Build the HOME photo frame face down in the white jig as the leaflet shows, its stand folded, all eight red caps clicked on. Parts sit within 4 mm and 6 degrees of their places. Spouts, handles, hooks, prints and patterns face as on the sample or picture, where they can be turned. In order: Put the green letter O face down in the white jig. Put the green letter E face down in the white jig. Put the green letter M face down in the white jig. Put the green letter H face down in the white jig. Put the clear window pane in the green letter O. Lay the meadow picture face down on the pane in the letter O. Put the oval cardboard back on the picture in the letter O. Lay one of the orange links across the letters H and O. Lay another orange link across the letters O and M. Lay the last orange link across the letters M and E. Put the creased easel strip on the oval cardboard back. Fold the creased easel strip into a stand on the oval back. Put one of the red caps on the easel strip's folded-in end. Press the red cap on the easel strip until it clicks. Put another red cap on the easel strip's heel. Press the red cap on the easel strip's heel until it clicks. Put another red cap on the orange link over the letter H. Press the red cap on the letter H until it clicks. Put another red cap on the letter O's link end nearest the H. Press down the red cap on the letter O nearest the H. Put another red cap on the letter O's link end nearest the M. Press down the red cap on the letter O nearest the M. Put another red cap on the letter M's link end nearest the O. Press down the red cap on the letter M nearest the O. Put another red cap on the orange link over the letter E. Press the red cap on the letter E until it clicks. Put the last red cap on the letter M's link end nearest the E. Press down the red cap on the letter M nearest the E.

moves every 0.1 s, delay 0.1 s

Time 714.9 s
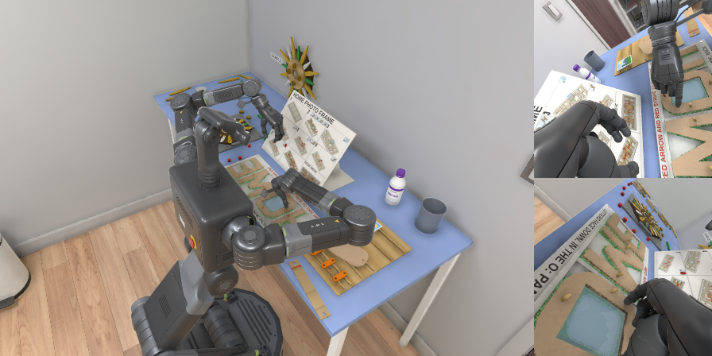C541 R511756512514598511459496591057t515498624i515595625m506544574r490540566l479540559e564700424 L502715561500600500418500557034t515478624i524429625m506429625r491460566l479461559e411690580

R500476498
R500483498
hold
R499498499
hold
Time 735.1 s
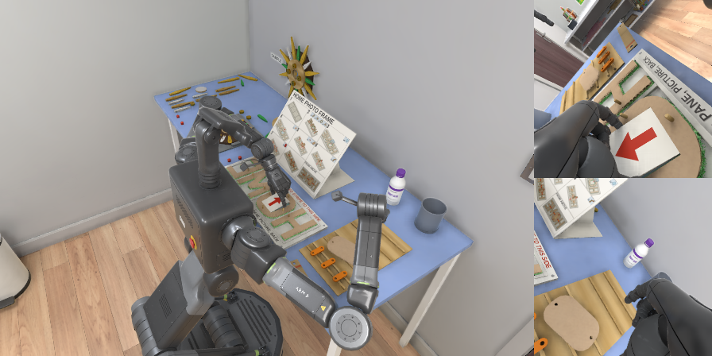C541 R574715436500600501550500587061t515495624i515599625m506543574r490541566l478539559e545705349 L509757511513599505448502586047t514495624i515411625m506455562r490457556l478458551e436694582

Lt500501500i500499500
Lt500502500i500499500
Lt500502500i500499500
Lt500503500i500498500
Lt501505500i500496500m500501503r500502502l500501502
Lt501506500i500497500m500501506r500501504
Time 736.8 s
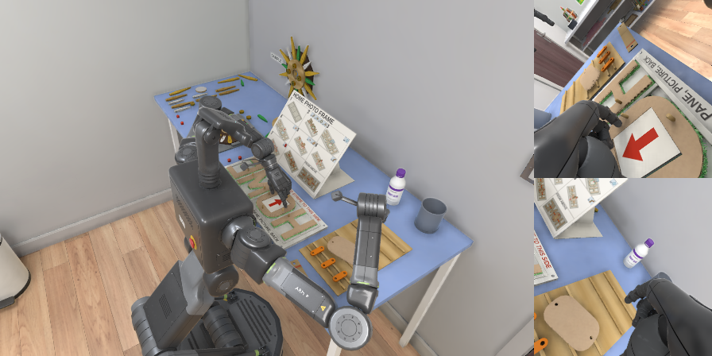C541 R574715436500600501550500587061t515495624i515599625m506543574r490541566l478539559e545705349 L509756511512599505448502586056t515502624i515405625m506456574r490460566l478460559e437694582

L500475500e498487499
L499479500
L499488500
hold
hold
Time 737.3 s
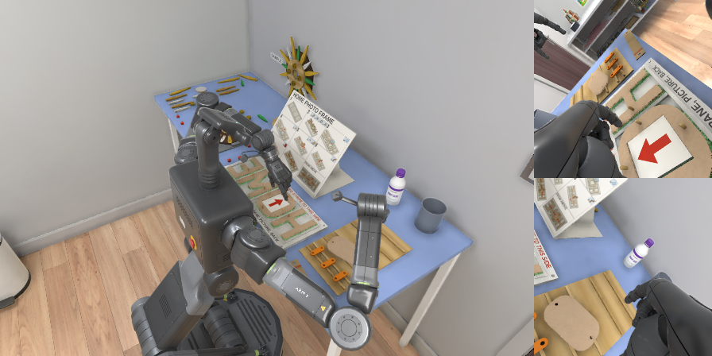C541 R574715436500600501550500587061t515495624i515599625m506543574r490541566l478539559e545705349 L509747511513599505448502586056t515502624i515405625m506456574r490460566l479461560e435690582

hold
hold
L500500501
hold
L500500502
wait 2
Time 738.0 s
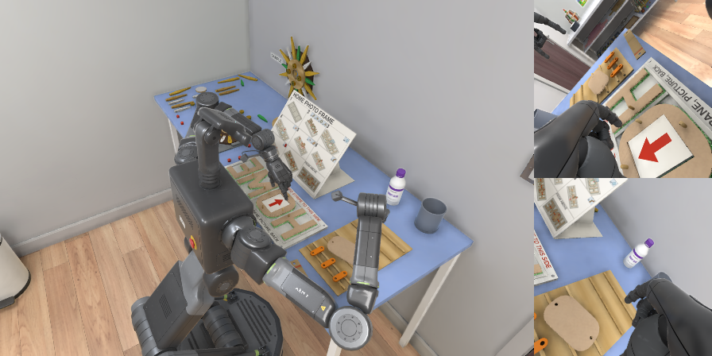C541 R574715436500600501550500587061t515495624i515599625m506543574r490541566l478539559e545705349 L510747512513599505448502586056t515502624i515405625m506456574r490460566l479461560e435690582

hold
R499509503500502500500t500496500i500504500
R499521507500503500500t500495500
R498532510500505500500
R498537512500506500500
R498542514499507500500
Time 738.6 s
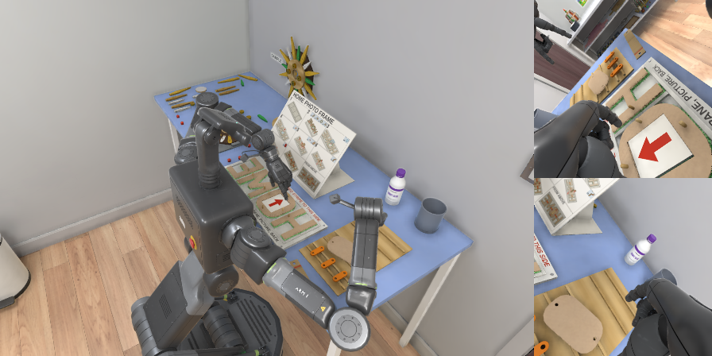C541 R574723438500600501553500585067t515491624i515603625m506543574r490541566l478539559e544706348 L510747512513599505448502586056t515502624i515405625m506456574r490460566l479461560e435690582

R498544515500507500500
R498540513500506499500
R498535511500506499500
R498529509500505500500
R498522508500504500500
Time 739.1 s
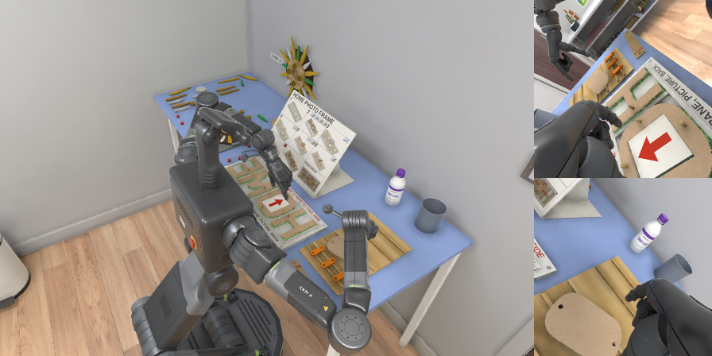C541 R573743445500600500562500578068t515491624i515603625m506543574r490541566l478539559e545712350 L510747512513599505448502586056t515502624i515405625m506456574r490460566l479461560e435690582

R499513504
hold
hold
hold
R500509500
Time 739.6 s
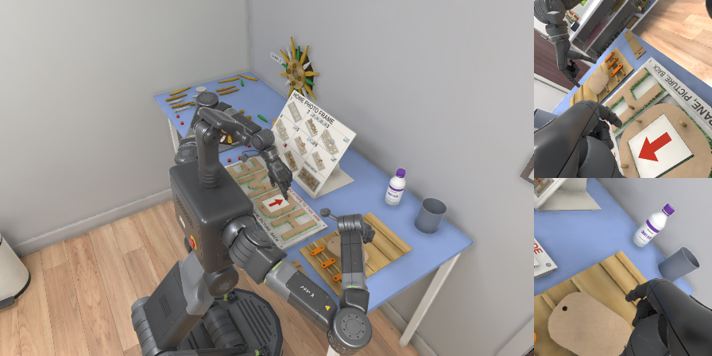C541 R573750447500600500565500576068t515491624i515603625m506543574r490541566l478539559e546715351 L510747512513599505448502586056t515502624i515405625m506456574r490460566l479461560e435690582

R500518500
R500524500
R500522500
R499519500
R499514500
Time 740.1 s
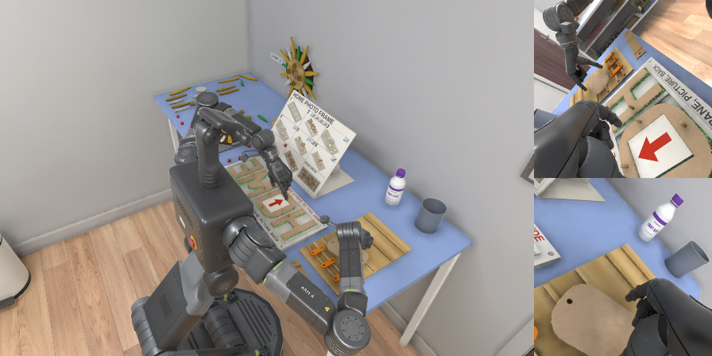C541 R573759447500600500565500576068t515491624i515603625m506543574r490541566l478539559e544717351 L510747512513599505448502586056t515502624i515405625m506456574r490460566l479461560e435690582

R499507500
hold
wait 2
R500499500t500507501i500492501
hold
Rt500506500i500494500
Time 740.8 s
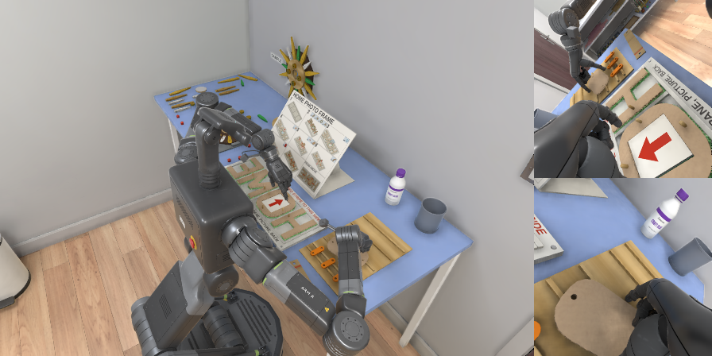C541 R573762447500600500565500576065t515492624i515600625m506543574r490541566l478539559e544718350 L510747512513599505448502586056t515502624i515405625m506456574r490460566l479461560e435690582

Rt500504500i500496500
Rt500502501i500497501
Rt500507502i500493502m500500498r500500498l500501499
Rt501512502i501488502m500500497r500500497l501500497
Rm500500497l501501497
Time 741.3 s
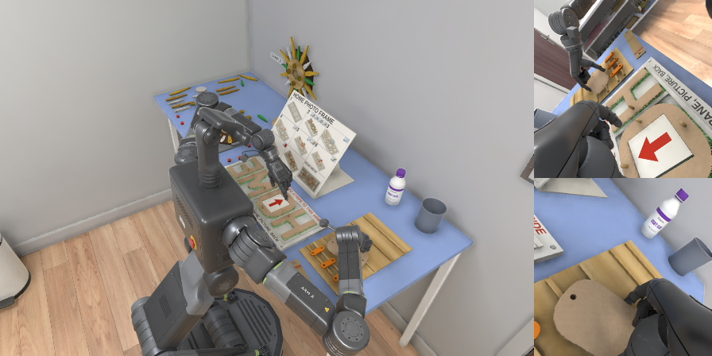C541 R573762447500600500565500576057t515497625i515594626m506544574r490541565l478539559e544718350 L510747512513599505448502586056t515502624i515405625m506456574r490460566l479461560e435690582

Rt500511501m500500497r500500497
Rm500500497r500500497l501501498
R500495501m500500497l500500498 L499497504500499500500
R500486501m500500497r500500497l500500498 L497492511500497501500
R498475502500499500500 L496486520499495501500
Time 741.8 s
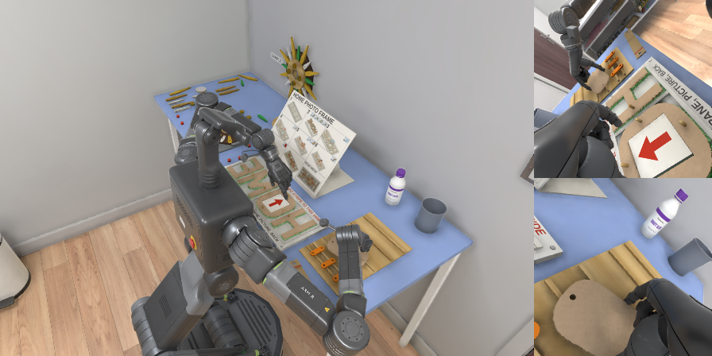C541 R573761447500600500565500576056t515498625i515594626m506544568r491541560l479540554e544718350 L509746513512599505448502585056t515502624i515405625m506456574r490460566l479461560e435690582

R496466503500498500500m500500497r499501497l500501498 L495482528499494502500
R489465511500494500500 L494478535498492502500
R478469523500488500500e516499519 L493473542498490503500
R468479533500483500500t501510501m500501498r500501499l500501499 L493470546498489503500
R464489536500480500500 L492469548498488503500
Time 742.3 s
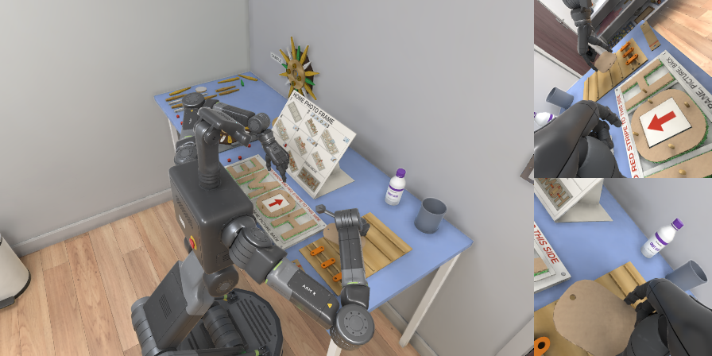C541 R567746453500600500556500583056t515498625i515594626m506544565r490541557l478541552e548716355 L507736529508600504437502577056t515502624i515405625m506456574r490460566l479461560e422690582

R463497537500479500500 L492469548498488503500
R463500537500479500500 L493470547498489504500e484495496
R464499536500480500500 L494473542498490504500
R464499536500480500500 L494475537499491503500
R464499536500479500500 L495480531499492502500
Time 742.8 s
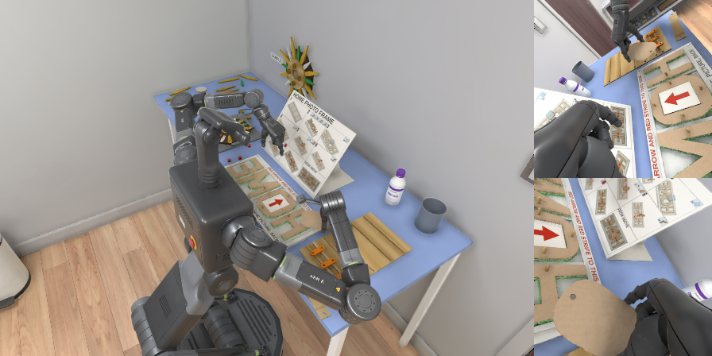C541 R549745472501600500523500597056t515498625i515594626m506545563r490542557l478542551e557722373 L503721552502600501423501564056t515502624i515405625m506456574r490460566l479461560e411689580

R464500536500479501500 L496483525500494502500
R465500535500479501500 L497488517500496501500
R465499535501480500500
R464499535501480500500
R464499535501480500500
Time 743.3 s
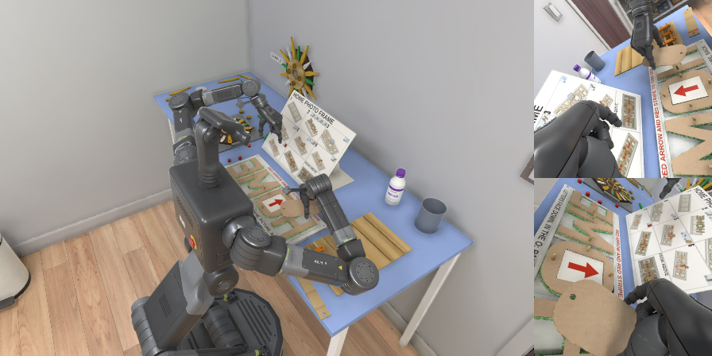C541 R533745488500600499491501600056t515498625i515594626m506545563r490542557l478542551e562726397 L501716562500600500418500557056t515502624i515405625m506456574r490460566l479461560e409689580

R464500534501480501500e497499548
R465501534500480501500
R468503531500482500500
R471507527501485500500
R479513519501489500500
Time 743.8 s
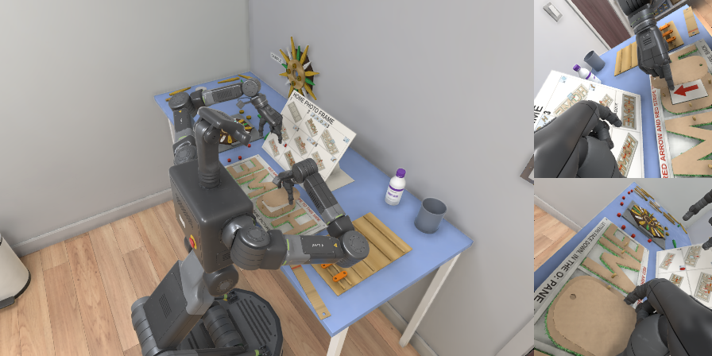C541 R513746508500600499455501589056t515498625i515594626m506545563r490542557l478542551e561726422 L501716562500600500418500558056t515502624i515405625m506456574r490460566l479461560e410689580

R490519509
R497517502501498500500
R500509499
hold
hold
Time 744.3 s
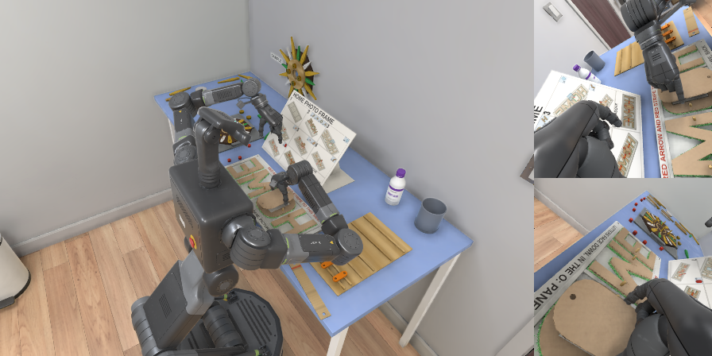C541 R509753512500600500448500586056t515498625i515594626m506545563r490542557l478542551e558730427 L501716562500600500418500558056t515502624i515405625m506456574r490460566l479461560e410689580

hold
hold
R500499498
R500499497 L500498497
R500499497
hold
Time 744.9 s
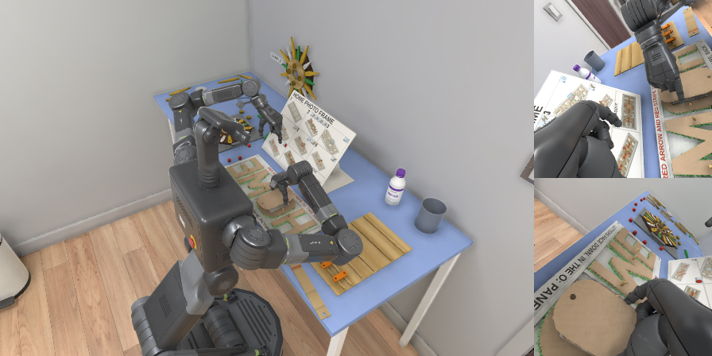C541 R509753512500600500448500586056t515498625i515594626m506545563r490542557l478542551e558730427 L501716562500600500418500557056t515502624i515405625m506456574r490460566l479461560e410689580

hold
hold
R500500500
R500502500
R500507500
R500510499
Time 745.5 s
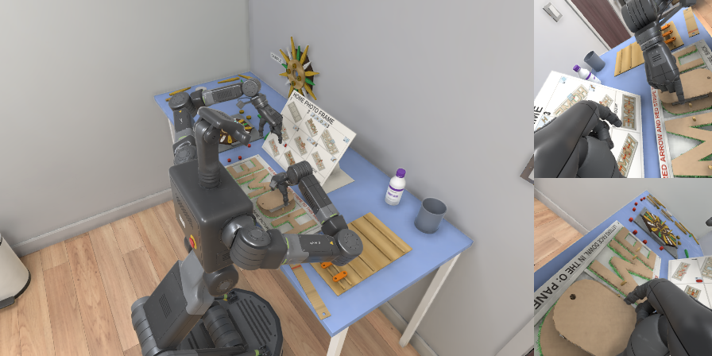C541 R509753512500600500448500586056t515498625i515594626m506545563r490542557l478542551e558730427 L501715561500600500418500558056t515502624i515405625m506456574r490460566l479461560e410689580

R500509499
R500506499500500500500
hold
hold
hold
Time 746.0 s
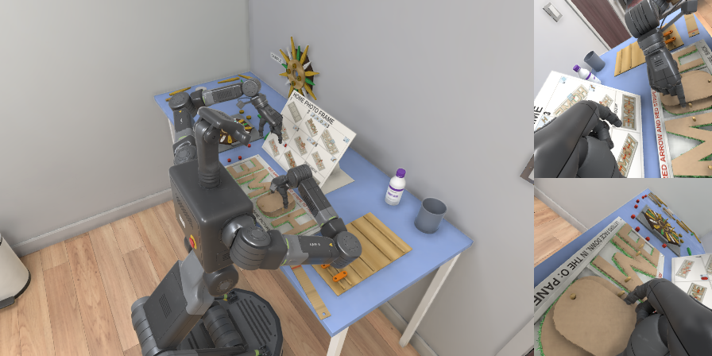C541 R509757512500600500448500586056t515498625i515594626m506545563r490542557l478542551e557732426 L501715561500600500418500558056t515502624i515405625m506456574r490460566l479461560e410689580

Rt501505501i500495501
Rt500501500i500499500
Rt500499500i500501500
Rt500498500i500502500
hold
hold
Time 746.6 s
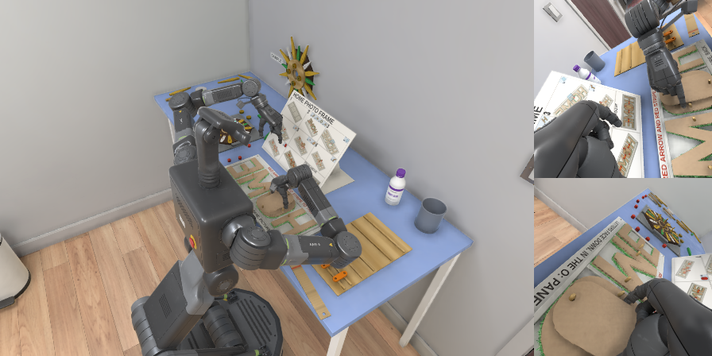C541 R509757512500600500448500586060t516496625i515596626m506545563r490542557l478542551e557732426 L501715561500600500418500558056t515502624i515405625m506456574r490460566l479461560e410689580

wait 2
R500497498
R500492498
R500485499i500502500m500499503r500499502l500499501
R499480499t500499500i500503500m500500506r500500504l501497503
R499479499t500498500m500500506r500499503l500499503
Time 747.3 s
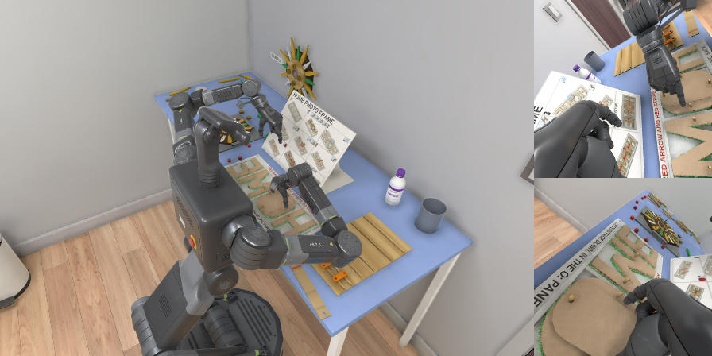C541 R510755512500600500448500586061t516495625i515597626m506544564r490542557l478542552e557731427 L501715561500600500418500558056t515502624i515405625m506456574r490460566l479461560e410689580

R500480499i500501500m500500506r500499506l501499506
R500485499i500502499m500499505
R500492499r500500504
Rm500500502r500500502l500500502
Ri500501500
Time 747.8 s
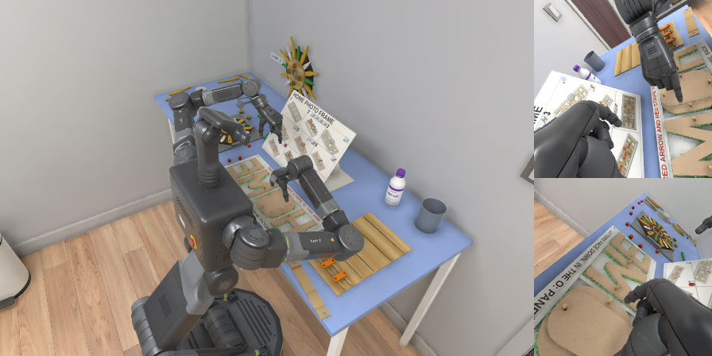C541 R509747512500600500448500586063t516493625i515599625m506543573r490540564l479539558e558727429 L501715561500600500418500558056t515502624i515405625m506456574r490460566l479461560e410689580

Rm500500501r500500501
hold
Rt500499500i500501500
Rt500497499i500502499
Rt500496499i500504499
Rt500496499i500504499
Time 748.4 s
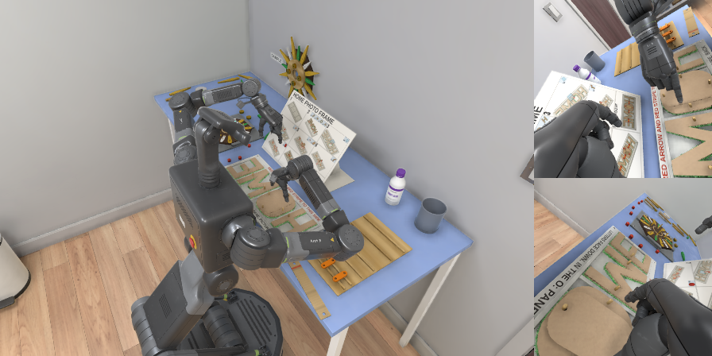C541 R509747512500600500448500586065t516492624i515600625m506543574r490540566l479539560e558727429 L501715561500600500418500558056t515502624i515405625m506456574r490460566l479461560e410689580

Ri500505498
Rt500498499
hold
Ri500501500
hold
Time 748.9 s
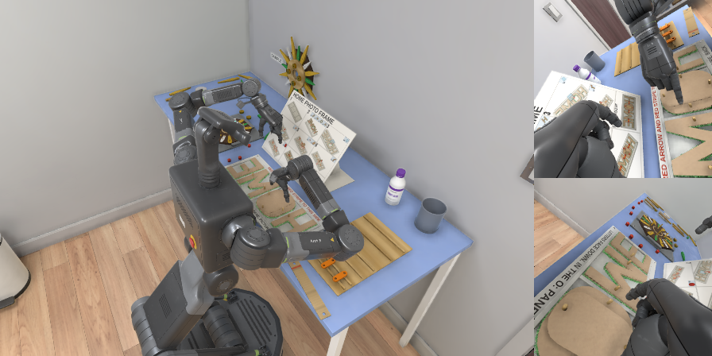C541 R509747512500600500448500586072t516488623i515605623m506543574r490540566l479539560e558727429 L501715561500600500418500558056t515502624i515405625m506456574r490460566l479461560e410689580

B499499500
B493494500
B482486500
B470476500
L497495492501500500500 B461468500
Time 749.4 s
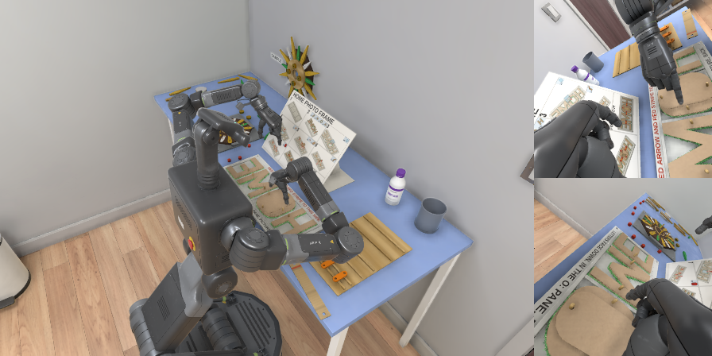C541 R508747508500600499448500586072t516488623i515606624m506543574r490540566l479539560e557727425 L500716557500600499418500557056t515502624i515405625m506456574r490460566l479461560e408689576

R498497494 B456464500
B456464500
B462469500
B472477500
B485489500
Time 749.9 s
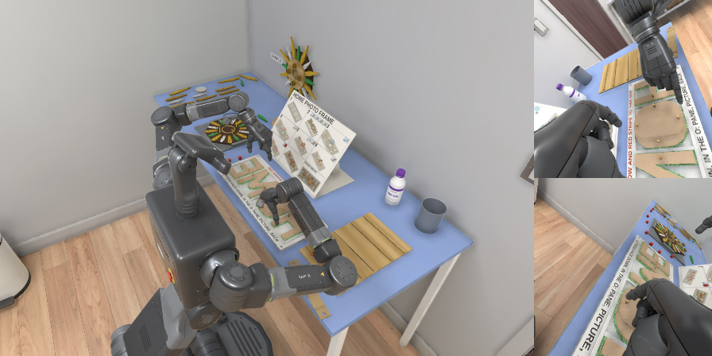C541 R497746480500600501448500586072t516488623i515606624m506543574r490540566l479539560e548727400 L489715529500600501418500558056t515502624i515405625m506456574r490460566l479461560e399689551

L503502506
hold
hold
hold
R499498495500500500500
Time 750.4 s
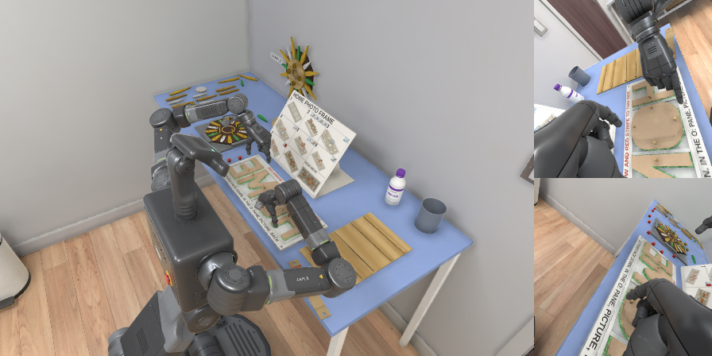C541 R497747480500600500448500586072t516488623i515606624m506543574r490540566l479539560e546727396 L489716529500600500418500557056t515502624i515405625m506456574r490460566l479461560e397689547

hold
hold
L500500500
R500499500
hold
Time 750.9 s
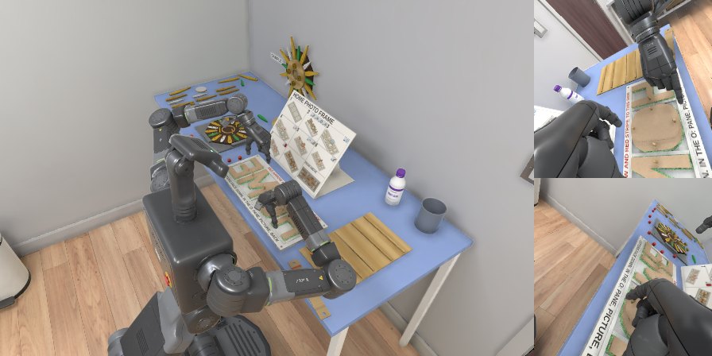C541 R497747479500600499448500586072t516488623i515606624m506543574r490540566l479539560e546727396 L489715528500600500418500557056t515502624i515405625m506456574r490460566l479461560e397689546

hold
R508500491t499509502i500497501
R517500483t500515502i500491502
R526501475t500515499i500489501
R531500470t500512494i500488500
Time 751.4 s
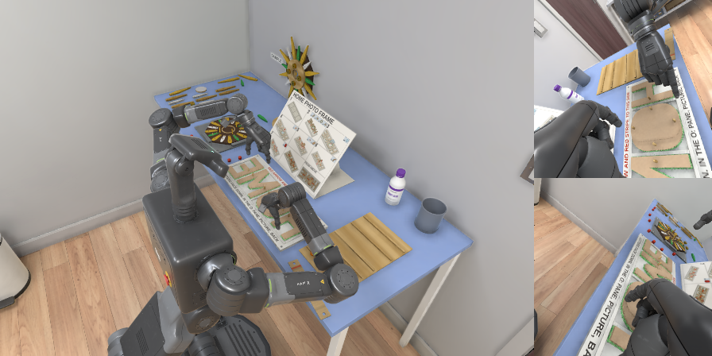C541 R501747475500600500448500586057t515499625i515599625m506543574r490540566l479539560e547727392 L489715528500600500418500557056t515502624i515405625m506456574r490460566l479461560e397689546

R536501465t500511487i500489493
R539501463t500510485i500487485
R541502461t501510489i501489484
R542501461t501511494i501490490
R543501461t501507498i501495498
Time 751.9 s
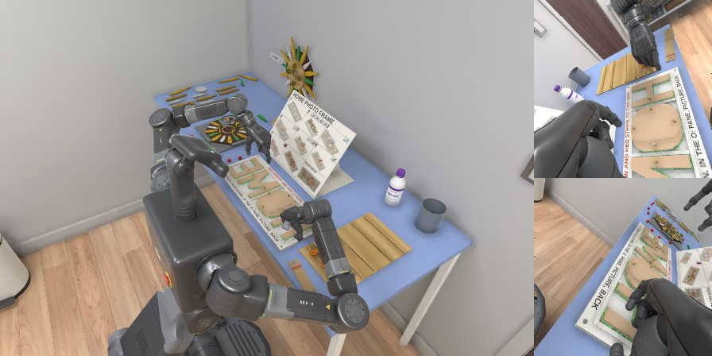C541 R520748457500600500448500586029t516517608i516578609m506543574r490540566l479539560e549728369 L489715528500600500418500557056t515502624i515405625m506456574r490460566l479461560e397689546

R542501461500499500500t500501498i500496498m500500499r500500499l500500499
R542501460t500499499i500497499m500501500r500499500l501500500
R542501460t500501500i500496499m500500501
R541501462i500497500m500500501r500500501
R538501465t500503500
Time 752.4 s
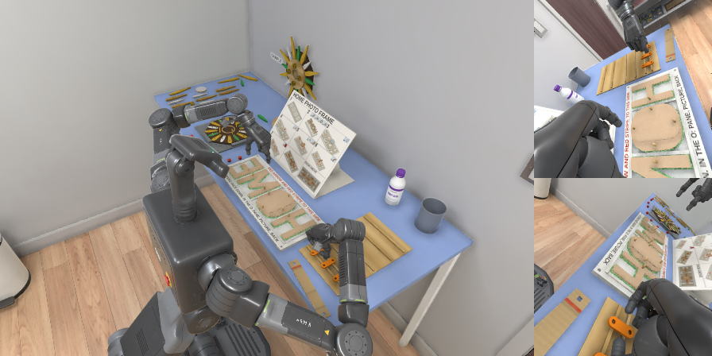C541 R542749438500600500448500585021t517522606i517571607m506544575r490540566l479539560e547726348 L489715528500600500418500557056t515502624i515405625m506456574r490460566l479461560e397689546

R533501469i500498500m500500499r500501500
R529501473500500500500t500501500i500500501e495492483
R524501478i500498500
R519500483i500501500
R510500490
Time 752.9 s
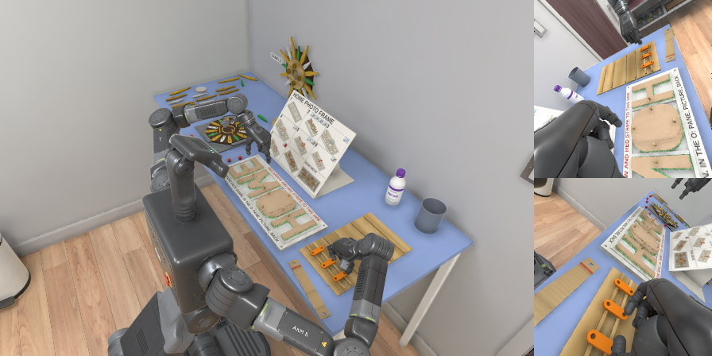C541 R557750424500600500448499585017t517524606i517569608m506544574r490541566l479539560e543722338 L489715528500600500418500557056t515502624i515405625m506456574r490460566l479461560e397689546

Ri500501500
R499499499
hold
hold
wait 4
R499511501
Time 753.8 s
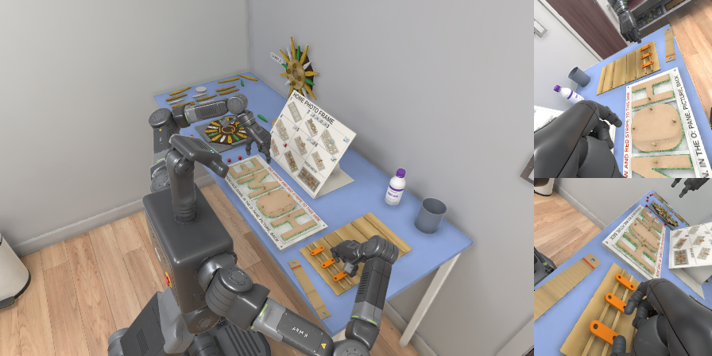C541 R559750422500600500448500585018t517524606i517570608m506543574r490541566l479539560e543722336 L489715528500600500418500557056t515502624i515405625m506456574r490460566l479461560e397689546

R499522501
R499529500m500500501
R500526500
R500522500
R500517499
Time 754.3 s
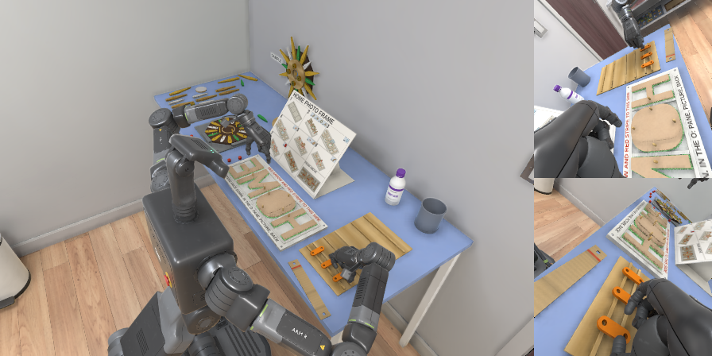C541 R559760423500600500448500585018t517524606i517570608m506543574r490541566l479539560e542726336 L489715528500600500418500557056t515502624i515405625m506456574r490460566l479461560e397689546

R500509499
hold
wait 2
Rt501505500i501495500
hold
Ri501495500
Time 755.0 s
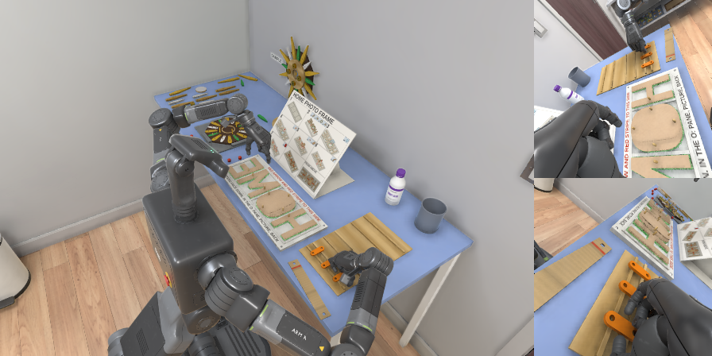C541 R559764423500600500448500585016t517525606i517569608m506543575r490541566l479539560e541727336 L489715528500600500418500557056t515502624i515405625m506456574r490460566l479461560e397689546

Ri500495500
Rt500501500i500495500
Rt500502500i500495500
Rt500503500i500497500
Rt500501499i500498499m500500499
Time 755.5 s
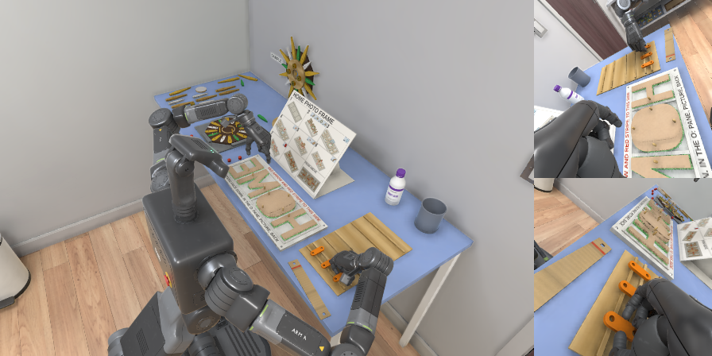C541 R559764423500600500448500585009t517529607i518561608m506543575r490541566l479539560e541727336 L489715528500600500418500557056t515502624i515405625m506456574r490460566l479461560e397689546

Rt500504498i501496497m500500497r500500497l500500498
Rt501506497i502494496
Rm500500497r500500497l500500497
Rt500506497i501491496m500500497r500500497
R499495499t500506497m500500497l501500498
R499486499m500500497r500500497l501500498
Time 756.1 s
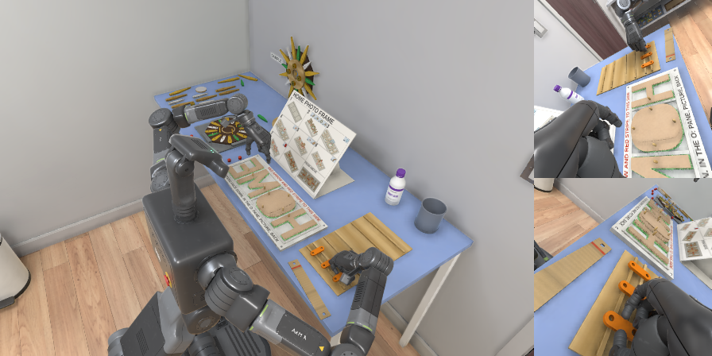C541 R559764423500600500448500585007t518531606i519561608m506544570r490540562l479539557e541727336 L489715528500600500418500557056t515502624i515405625m506456574r490460566l479461560e397689546

R499475500
R499466501500501500500m500500497r500500497l500500498
R494463509500506500500
R486463523500514500500m500500497r499501498l500500498e509487510
R477472536500521500500
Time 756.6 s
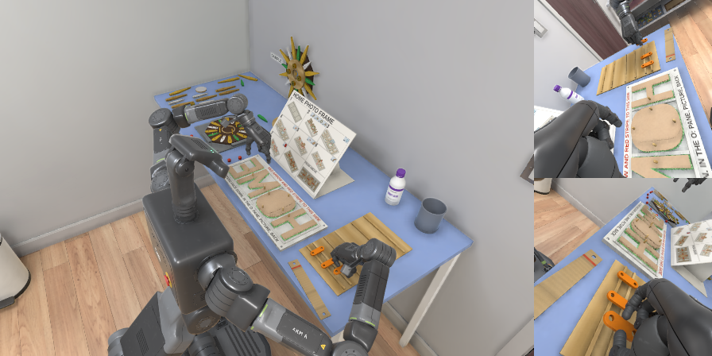C541 R558752424500600500450500587007t518531607i518561608m506544566r491540558l479540554e543724337 L489715528500600500418500557056t515502624i515405625m506456574r490460566l479461560e397689546

R472484544500527500500
R470495548500530500500m500501498r500501499l500501499
R470498549501531500500
R471499548501531500500
R471499546501531500500r500501499l500501499
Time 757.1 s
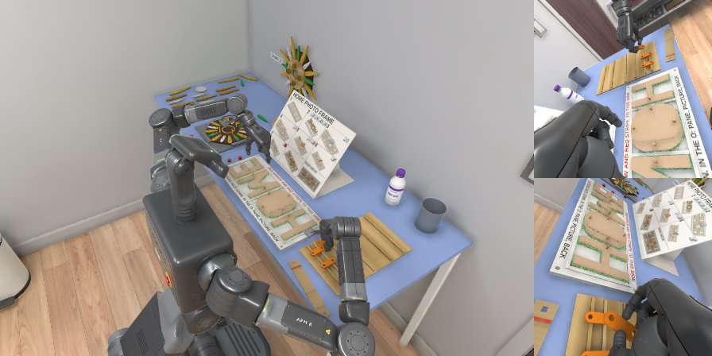C541 R545745445500600499493501600007t518531607i518561608m506544563r490542557l478540552e548722349 L489715528500600500418500557056t515502624i515405625m506456574r490460566l479461560e397689546

R471499546500531500500
R471499546500532500500
R471499548501532500500
R471499548501532500500
R470499547501531500500e485488576
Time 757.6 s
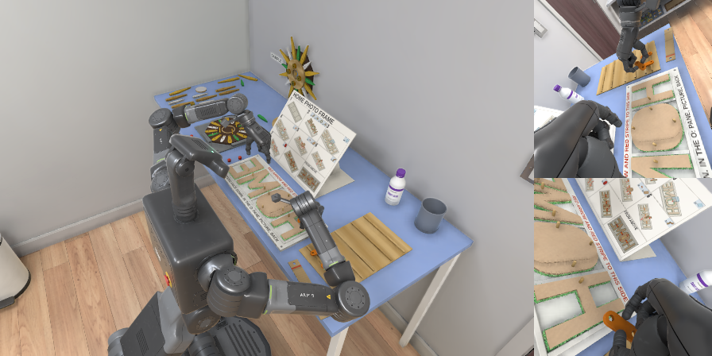C541 R530745470500600499545501589007t518531607i518561608m506545563r490542556l478541551e550724380 L489715528500600500418500557056t515502624i515405625m506456574r490460566l479461560e397689546

R471501545500529500500e483473570
R475506540500525499500e482467559
R480514532500520499500e482475546
R487521519501513500500e486494527
R494524508501507500500e492507512
